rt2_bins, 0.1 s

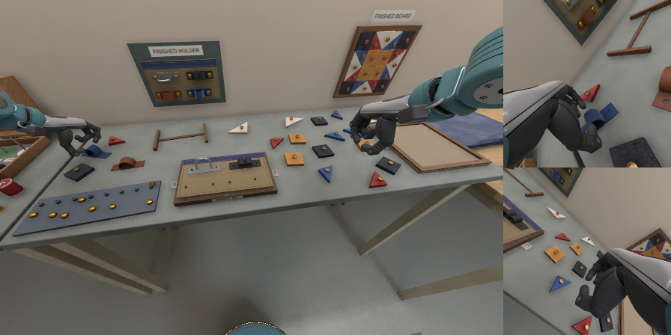R 473 -309 132, 0 0 -100, 100 0 0, 4, tips 18 33 107, 18 61 108, 6 44 74. L 715 446 26, 0 0 -100, -95 30 0, 22, tips 16 -22 106, 17 -73 107, 6 -44 74. Base. Head -9 46. Camera 207 -12 380, 69 -11 -72, -15 -99 0

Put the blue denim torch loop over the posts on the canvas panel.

0 128 128 128 128 128 128 244 128 128 128 128 128 128 128 128 128 128 128 128 128 128 128 209 129 124 128 128 131 128 128 128 128 128 128 128 128 128
